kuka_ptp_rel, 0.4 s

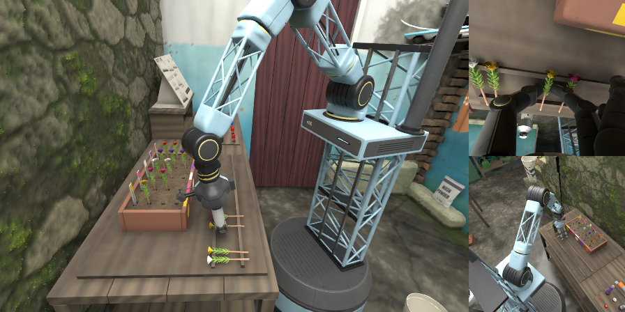R joints -17 49 2 101 5 42 113, 646 213 37, -21 2 -98, -15 -99 2, 11, tips 0 -18 175, 30 118 163, 0 16 178, -30 118 163. Torso joints 549. Camera 812 753 553, -31 -84 -44, -94 33 4

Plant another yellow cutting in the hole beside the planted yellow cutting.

PTP_REL {A1 0.26, A2 -2.61, A3 0.14, A4 2.28, A5 0.25, A6 -2.16, A7 -0.49}
GRIP(0.0)
SET_index({index_x 0.0, index_y 2.1, index_z -2.2})
SET_middle({middle_x 0.0, middle_y 1.1, middle_z -0.1})
SET_ring({ring_x 0.0, ring_y 3.2, ring_z -2.2})
